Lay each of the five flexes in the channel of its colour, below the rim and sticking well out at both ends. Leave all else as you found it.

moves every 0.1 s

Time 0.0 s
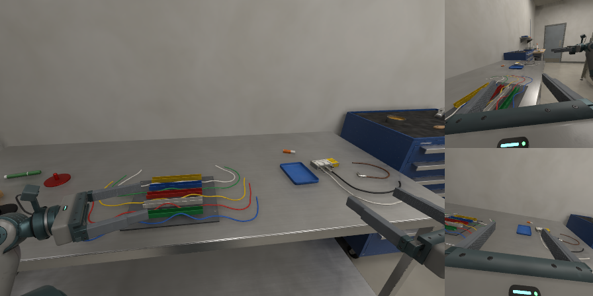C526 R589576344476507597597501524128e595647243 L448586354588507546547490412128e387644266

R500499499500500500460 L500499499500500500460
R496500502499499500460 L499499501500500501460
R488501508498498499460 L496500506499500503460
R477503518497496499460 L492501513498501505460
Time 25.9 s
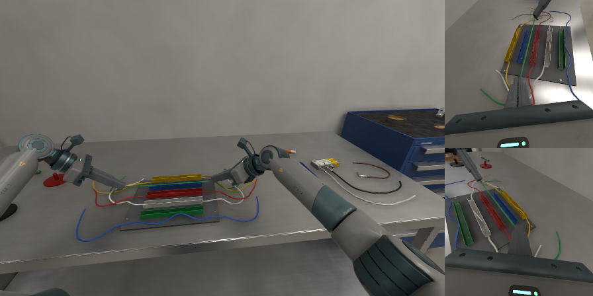C526 R491608407431558544554501584000e573582301 L410609397562572531544500410001e359598301

R508493500
hold
hold
hold
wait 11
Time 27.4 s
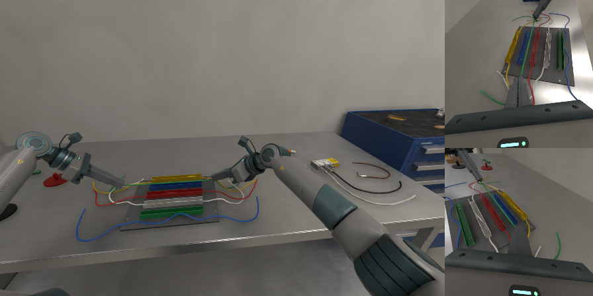C526 R491607407431557544554501584000e573582301 L410607397563571531544499410001e359598301

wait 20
R509499492500499497500 L497499490
R510499482500497497500 L498499481500498502500
R512499468499493495500 L499499466500497502500
R513500456498490495500 L501499455500496503500
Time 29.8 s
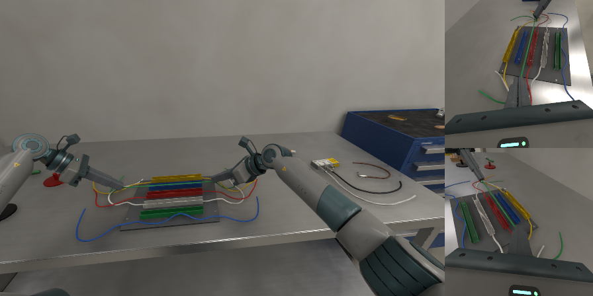C526 R492607403430558541551501586000e577583300 L411607393562572531545500411001e359600298

R514500448498487494500 L502500447499496503500
R515501445497486493500 L503500444499496503500
R514501447498487493500 L502500446498496503500
R513502453498488494500 L502501451e499513465
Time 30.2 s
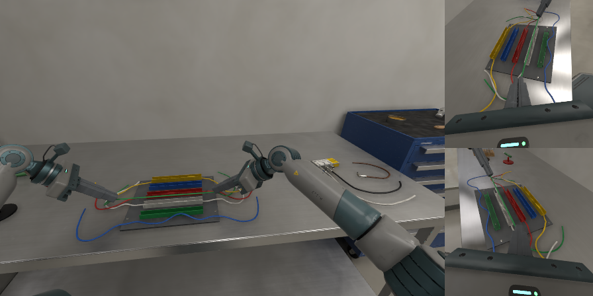C526 R493607387428563529538500592000e586584297 L412607377560573534549500413001e359607286

R510507464498491495500 L501507463499497502500
R508513475499494496500 L501513474499498502500
R505517486499497497500 L501518485
R504519493 L500519492
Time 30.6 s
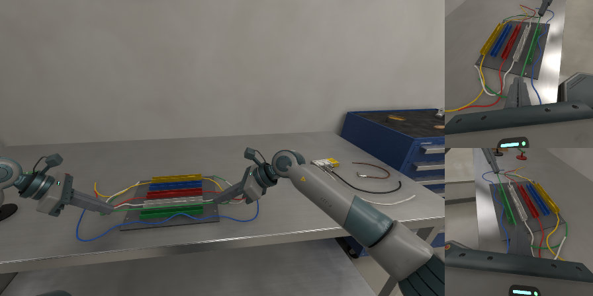C526 R494610378428565523530500595000e591586295 L414611368558573535551500414001e360611278

R502518497 L501518497
R502516498500500498514 L501516498500500501513
R501511499 L501511498
R501506499
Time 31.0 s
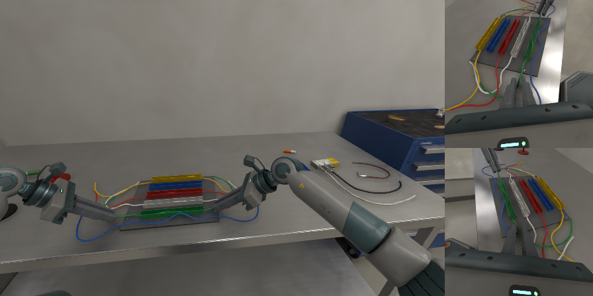C526 R495615377429567522530500595014e591589294 L414616368558574534551500414014e361614276

R500502498500500500500
hold
hold
R500499499
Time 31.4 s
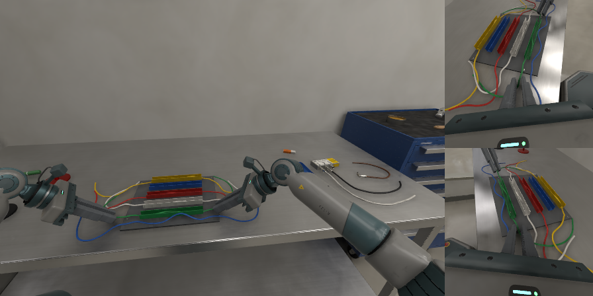C526 R495616377429567522530500595014e590589294 L414617368558574534551500414014e361614275

L500499499
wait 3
R500489498500500500504 L501488499500500500504
R501480497 L502479498
R505474490500498500500 L509473492500502500500
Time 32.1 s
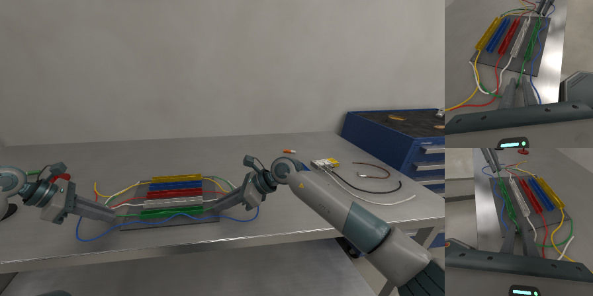C526 R495614377429567522530500595018e590588294 L414615368558574534551500414018e361613276

R511477482500496499500 L516476485500504501500
R514485477500494499500 L521484481499506501500
R513493477500494499500 L520492481499506501500
R509498483 L514497487
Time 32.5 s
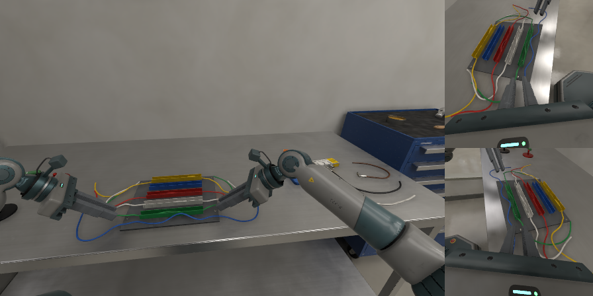C526 R498609372428567519525500597018e595585293 L419609363558575531547500412018e359611279

L508499492
hold
R501500498500499500500 L501499498
hold
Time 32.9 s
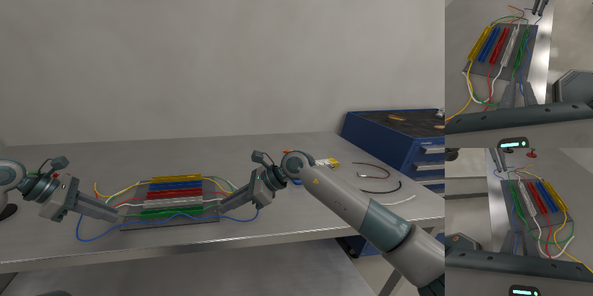C526 R499609370428567517523500597018e597586292 L421609361559575530545500411018e360611278

hold
hold
R500505499 L500506499
R500512499 L500512499
